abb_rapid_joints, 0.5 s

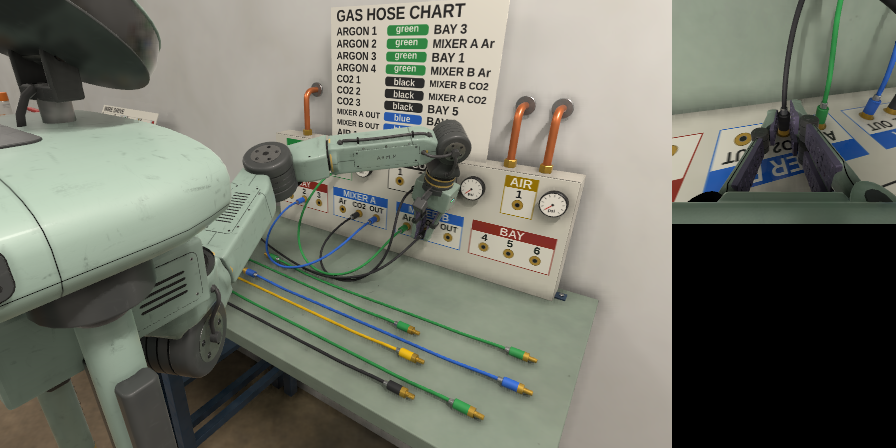R joints -26 111 88 79 -92 -101 -50, 829 -86 99, 20 26 -94, -1 97 26, 15. Torso joints 551. Base. Camera -8 -458 519, 73 55 -41, 60 -80 -1
MoveAbsJ [-26.4,111.1,87.9,78.5,-91.6,-100.7,-50.0], vmax, fine, tool0;
g_MoveTo 14.6;
Set_torso [550.5];
Set_base [0.0,0.0,0.0];

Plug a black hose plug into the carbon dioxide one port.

MoveAbsJ [-26.2,111.1,87.7,78.1,-91.6,-101.2,-49.8], vmax, fine, tool0;
g_MoveTo 26.8;
Set_base [0.3,0.0,0.0];
